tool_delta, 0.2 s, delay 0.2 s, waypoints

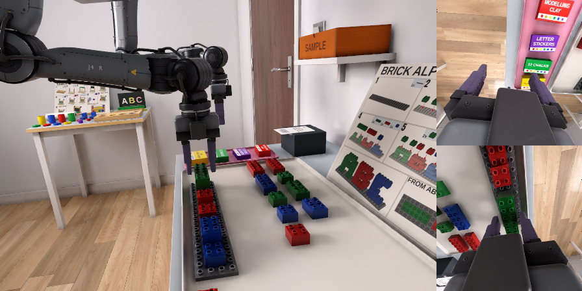R -57 224 599, 0 100 0, -99 0 -12, 44. L -6 181 962, 0 100 0, 0 0 -100, 94. Base. Camera 1062, -2 28 96, 100 7 0

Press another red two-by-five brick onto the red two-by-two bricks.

R477466467500501500500 L500501500 B500500500
